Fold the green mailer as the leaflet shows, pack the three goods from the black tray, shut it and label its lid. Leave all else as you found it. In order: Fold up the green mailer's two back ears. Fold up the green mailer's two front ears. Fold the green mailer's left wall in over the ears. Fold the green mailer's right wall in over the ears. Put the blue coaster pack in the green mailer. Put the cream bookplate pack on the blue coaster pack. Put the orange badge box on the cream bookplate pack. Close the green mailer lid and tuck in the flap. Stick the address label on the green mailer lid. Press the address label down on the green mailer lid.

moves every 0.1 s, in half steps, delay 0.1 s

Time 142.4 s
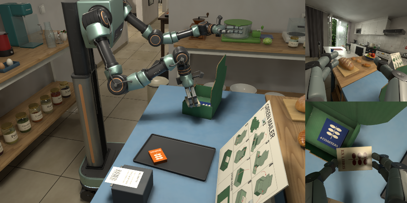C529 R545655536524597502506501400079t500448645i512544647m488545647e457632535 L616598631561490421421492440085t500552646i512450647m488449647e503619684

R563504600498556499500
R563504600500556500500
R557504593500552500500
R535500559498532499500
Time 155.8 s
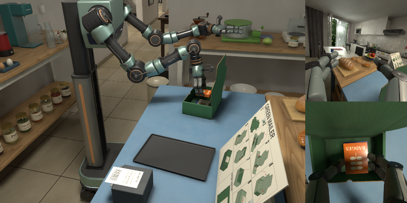C529 R562656560522597490457500410051t500466645i512534647m488534646e476632573 L616598631561490421421491440085t500552646i512450647m488449647e503619684

hold
R497528501
R497556501
R497562501
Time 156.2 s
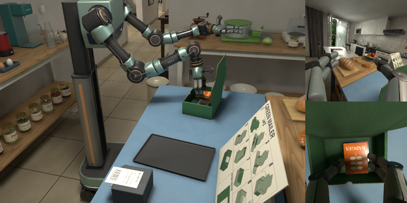C529 R562660560522597489457500410051t500466645i512534647m488534646e475632573 L616598631561490421421491440085t500552646i512450647m488449647e503619684

R500546500
R498536499
R498524499
R497512501
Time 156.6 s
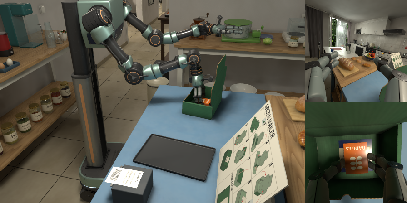C529 R562670560522597489457500410051t500466645i512534647m488534646e472634573 L616598631561490421421492440085t500552646i512450647m488449647e503619684

Rt500507499i500494499m500495499
Rt500502500i500498500m500498500
Rt500499500i500501500m500501500
Rt500498500i500502500m500503500
Rt500497500i500504500m500504500
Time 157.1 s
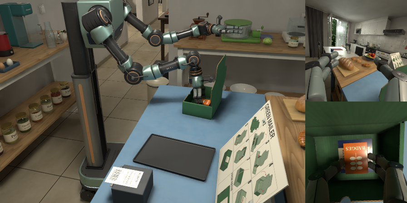C529 R562671560522597489457500410053t500465645i512535647m488535646e472635573 L616598631561490421421491440085t500552646i512450647m488449647e503619684

Rt500496500i500505500m500505501
Rt500490500i500508500m500511501
Rt500492500m500513501
Rm500514501
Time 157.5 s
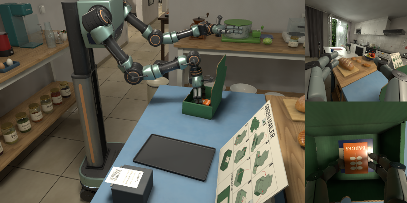C529 R562671561522597489457500410064t500458646i512541647m488538646e472635573 L616598631561490421421491440085t500552646i512450647m488449647e503619684

Rm500511500
Rm500500499
Rm500496500
Rm500495500
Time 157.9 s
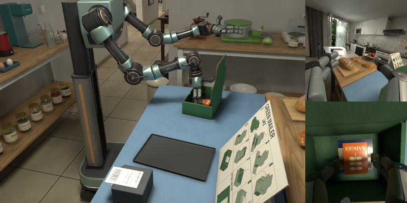C529 R562672560522597489457500410074t500455645i512544647m488548646e472635573 L616598631561490421421492440085t500552646i512450647m488449647e503619684

hold
hold
R498462499
R499424502501500498500t500496500i500505500m500504500
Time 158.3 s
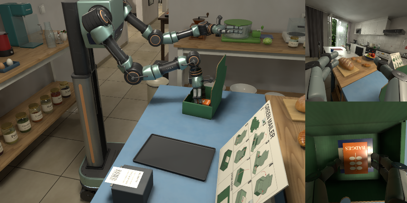C529 R562671560522597490457500410072t500455645i512544647m488545647e472635573 L616598631561490421421491440085t500552646i512450647m488449647e503619684

R507396517506496488500t500493500i500507500m500506500
R515392532513488475500i500507500m500506500
R522392545518482462500
R524400553520480457500
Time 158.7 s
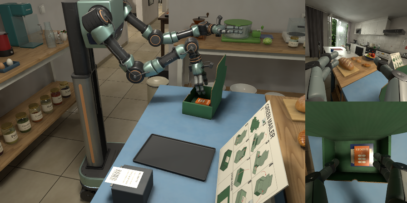C529 R565650565534594497463511408084t500449645i512550647m488550647e475633574 L616598631561490421421491440085t500552646i512450647m488449647e503619684

R516406556521480455500
R509400557521478455500
R500396556520476454500
R496398555517474455500
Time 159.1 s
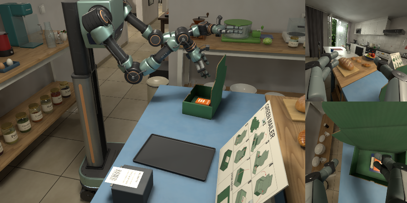C529 R569629577561577517484533407086t500448645i512551647m488551647e472634575 L616598631561490421421491440085t500552646i512450647m488449647e503619684

R503410554514470456500
R516422551509466457500
R531438548505464460500
R543450547503462461500
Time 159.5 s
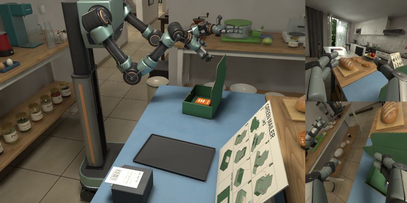C529 R571610589576553539517541410086t500448645i512551647m488551647e470635575 L616597631561490421421492440085t500552646i512450647m488449647e503619684

R553464546501460464500
R560468545499460463500
R566468533499466459500
R576464519504472454500
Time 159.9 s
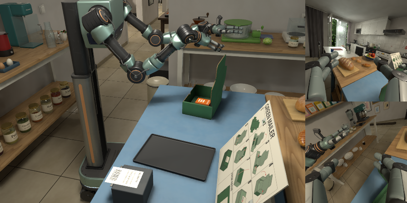C529 R583602599573533560551532420086t500448645i512551647m488551647e476632571 L616598631561490421421492440085t500552646i512450647m488449647e503619684

R585460497508482450500
R591458473511494449500
R593464447511510454500
R586470434511518461500
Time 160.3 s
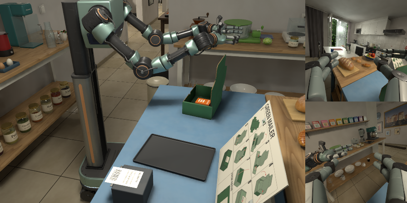C529 R602593597573503569568514428086t500448645i512551647m488551647e485624565 L616598631561490421421491440085t500552646i512450647m488449647e503619684

R552484453508516477500
R516494482
hold
hold
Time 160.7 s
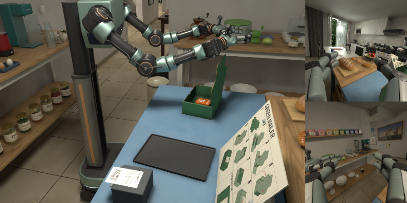C529 R612590589578490562563509423086t500448645i512551647m488551647e490619562 L616598631561490421421492440085t500552646i512450647m488449647e502619684

hold
hold
hold
R496498503
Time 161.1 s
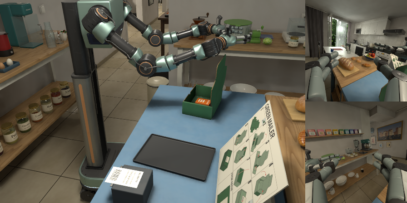C529 R612591589578490562563509423086t500448645i512551647m488551647e490619562 L616598631561490421421491440085t500552646i512450647m488449647e502619684

hold
R496496503
hold
hold
B500501496
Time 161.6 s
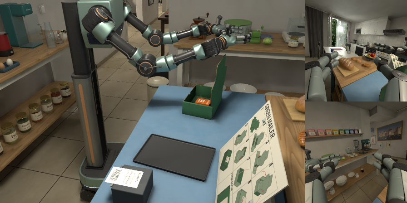C529 R611590590578490562563509423086t500448645i512551647m488551647e490619562 L616598631561490421421492440085t500552646i512450647m488449647e502619684

B498502484
B497505467
B495507450
B494509438
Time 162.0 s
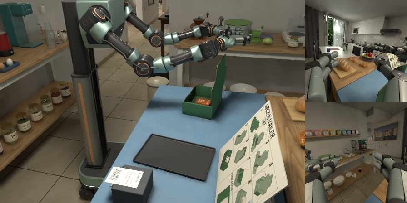C529 R608590579582490557557509419086t500448645i512551647m488551647e486619560 L615598620555490417417491445085t500552646i512450647m488449647e504619681

B493509434
B493510432
B494509438
B495507447
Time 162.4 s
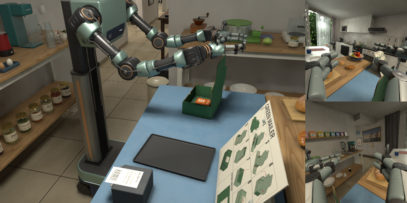C529 R592590548591490540541509409086t500448645i512551647m488551647e469619553 L607597586539490408408492462085t500552646i512450647m488449647e510619669

B497505462
B498503479
hold
hold
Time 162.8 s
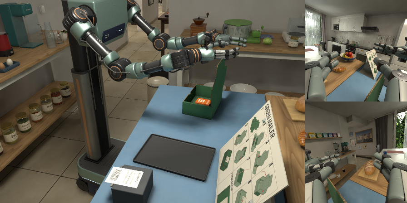C529 R582591533594490531532509406086t500448645i512551647m488551647e458619550 L600598570530490405405492471085t500552646i512450647m488449647e512619660

hold
hold
hold
R495526497 L495512504500498500500
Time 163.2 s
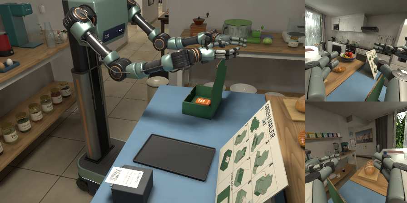C529 R582590534594490531532509406086t500448645i512551647m488551647e458619550 L601598571530490405405491471085t500552646i512450647m488449647e512619660

R491554495 L495528509500494500500
R490572493 L496536512498492499500
R493566492 L497532510498494499500
R502554492 L503532504
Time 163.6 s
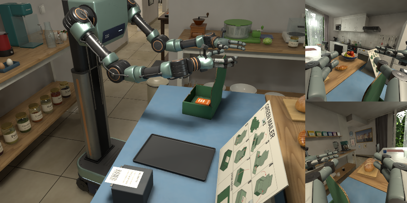C529 R581602533594490532532509406086t500448645i512551647m488551647e456621550 L601603573534489406406492467085t500552646i512450647m488449647e510621661

R507538495 L508530497
R499526502 L500528500
R487524507 L486526506
R478520511 L477520510
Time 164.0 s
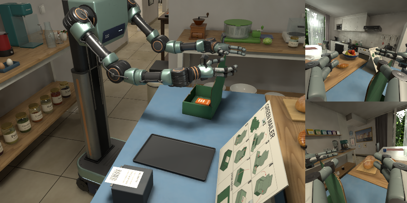C529 R582610532594490531532509406086t500448645i512551647m488551647e456622550 L601611573534490407406491467085t500552646i512450647m488449647e509622661

R476518512 L476518512
R476518512 L477518510
R477522510 L478522511
R477526510 L477526510t500500499
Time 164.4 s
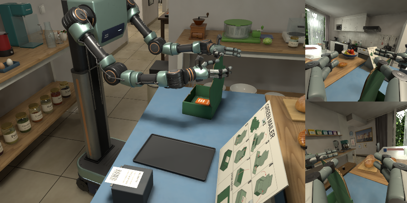C529 R576612534594489531532509406086t500448645i512551647m488551647e452626552 L596612575534489407406491467086t500553646i512450647m488449647e506626663

R474532511 L475532514
R472540510t500501500 L472540515505500498500
R475542509495502504500t500502500 L475542514507498499500t500498500
R476538508494502508500 L479538514509500500500
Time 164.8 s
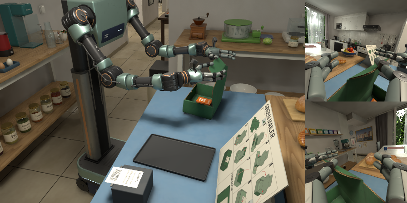C529 R571618537594490531532510406087t500446645i512551647m488551647e446631554 L591618578534490407406490467087t500553645i512450647m488449647e500631666

R475536505492500511500 L482538518512500502500
R479532493486504513500t500502500 L493532521519496499500
R485526481485508515500 L506526523522492496500
R491524470500508518500t500502501 L518524525515492510500t500498501
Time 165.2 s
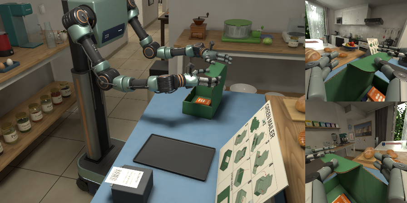C529 R567625536596501529529506405087t500447645i512551647m488551647e441634555 L589625581536500407407494464086t500553645i512450647m488449647e496634669

R495522466516506517500t500502501 L523524525505494525500
R497516476516502513500 L518516518501496521500t500497501
R498506490t500503500
hold
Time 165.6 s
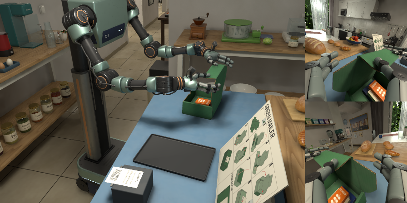C529 R566630530596509527525516405087t500447646i512551647m488551647e440634552 L593630585539509408410484460087t500554646i512450647m488449647e498634672

Lt500496500
R498502504504502502500 L497502501499500502500
R495520504521506516500 L496518503500494527500t500496500
R495536506540512532500 L493536505500488552500
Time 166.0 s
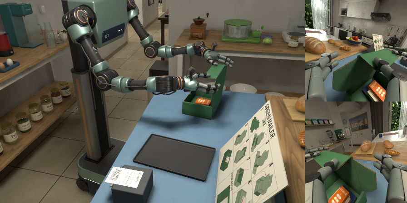C529 R566630531596510526524519405085t500449646i512551647m488551647e440634552 L592630585539510409411481459086t500552646i512450647m488449647e498634672

R492538507543514538500 L490536506502484557500
R492530507540514537500t500501500 L491530504503486554500
R493524510541512535500 L489526503503488554500
R494522511543510534500 L488522501498492555500
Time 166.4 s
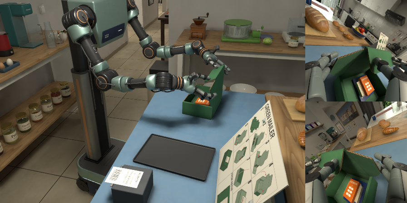C529 R564638531594527522506551414086t500448645i512551647m488551647e440634554 L591638586541527413429449451086t500552646i512450647m488448646e496635671

R494518512547504531500 L485518499494496558500
R493514517550500526500t500501500 L484514496491500556500
R494508520552494518500 L483508493482506552500m500502501
R496504521553492510500m500498500 L481506493473508547500
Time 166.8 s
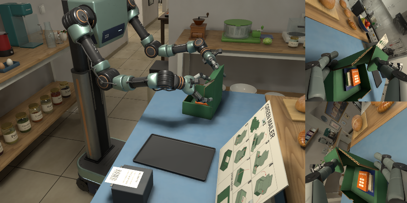C529 R563641534588537531491576436086t500448645i512551647m488552646e442633553 L588641586530537412455424453086t500552646i512450647m488448646e499633670

R501502521552488500500 L484502487466512539500m500503501
R505502521546488490500 L488502485464512531500
R505498516532492490500 L491500486472508519500t500498500
R503494508515496492500m500498501 L494496495
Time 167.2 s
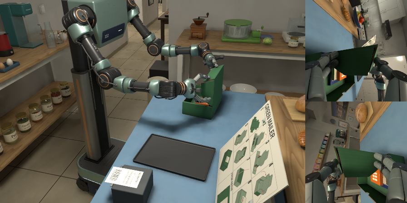C529 R563642538585522548496593464086t500448645i512551647m488551646e444630549 L585642584515522404474407475085t500551646i512450647m488448647e503631672

R497482492492500498500m500498501 L503482508504500493500m500503500
R490468477478504502500 L511470522515496485500
R488460467486508506500 L518462530514492494500t500499500
R492464464502512513500 L523466530509486509500m500503500
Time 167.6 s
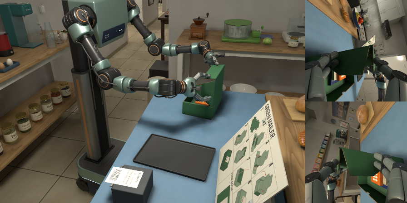C529 R562638535585526546495591458086t500448645i512551647m488551647e443630548 L587638586517526405470409470085t500551645i512450647m488449647e503630673

R506476467515518528500 L529476518512482529500
R517490475521522542500t500499500m500500499 L533490501521480542500m500499500
R526502484521520551500t500499500m500501500 L530500491527480548500t500501500
R525508491515518553500 L524508485530482545500m500498500
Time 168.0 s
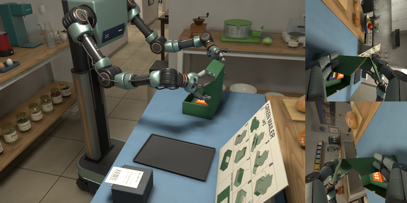C529 R564635528583541538469590470085t500449645i512551647m488550647e446626545 L594635589522541411496410457083t500551645i512450647m488451647e508627673

R515504497508512536500m500501500 L512506490523488530500
Lt500501500
R496498503
hold
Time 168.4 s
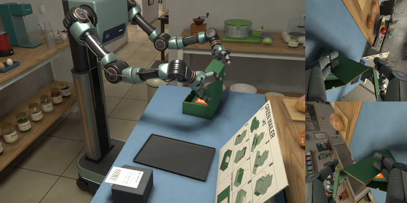C529 R567637527575556536449583478086t500448645i512551647m488551647e454620545 L596637588519556419515417446085t500552645i512450647m488449647e513620666

hold
hold
R500498500 L501500498
R500498500 L499500497
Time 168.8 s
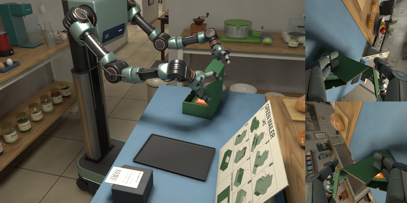C529 R567637527575556536449583478086t500448645i512551647m488551647e454620545 L596637588519556419515417446085t500552646i512450647m488449647e513620666

hold
L497498501
hold
R497498501
R498502508504498500500 L493502496496502503500
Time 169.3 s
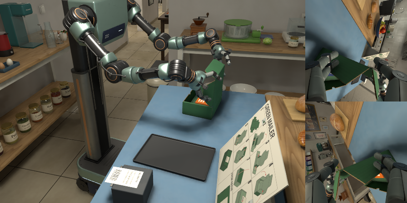C529 R567637527575556536449583478086t500448645i512551647m488551647e455619545 L596637587519555419515417447085t500552646i512450647m488449647e513620666

R500514522513498498500 L482514486491502509500
R500520534520496492500 L475520478483504511500
R501520537524496488500 L473520474476506512500
R495514531517494480500 L471514482472506501500
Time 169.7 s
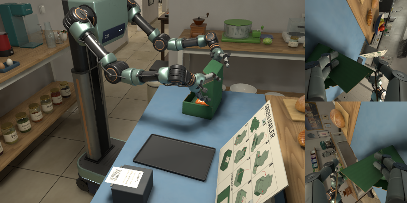C529 R568640532576549543452587485086t500448645i512551647m488551647e454621546 L593640584514549414518414453085t500552646i512450647m488449647e512621666

R480512530502490470500 L463512497473510482500
R466510525486484459500 L459510510477514463500
R459512526478480452500 L455512517478520452500
R460516524473478452500 L457516518479522449500
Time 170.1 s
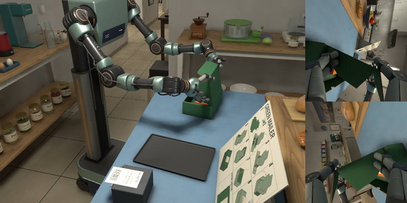C529 R563642537581532549475595480086t500448645i512551647m488551646e448627548 L586643583512532406501405468086t500552645i512450647m488448646e506627669

R461522523470480450500 L459522517479520446500
R466526518469484448500 L465524515479518441500
R471526512467488447500m500498500 L472524515478514439500m500502500
R472524506458494451500 L476524519487504434500
